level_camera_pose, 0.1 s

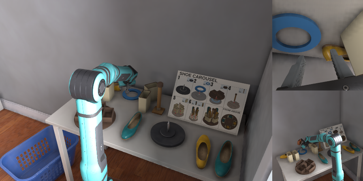R -78 838 1370, -16 80 58, -96 0 -28, 50. Camera 925, 0 53 85, 100 0 0
R481709592484580558404500472050

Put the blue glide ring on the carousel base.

R481711593483580558404500472050
